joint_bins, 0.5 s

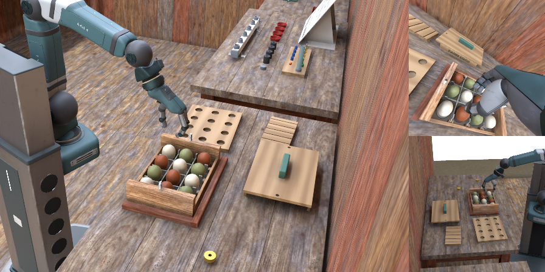R joints 79 -11 119 39 7, 159 -406 154, 6 8 -99, 10 -99 -8, 41, tips 16 19 124, 21 75 125, 4 75 125. Torso joints 469. Base. Camera -700 -1158 858, 68 50 -54, 62 -78 6

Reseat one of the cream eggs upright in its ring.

116 121 169 87 134 111 128 128 128 128 128 128 128 128 128 128 128 128 128
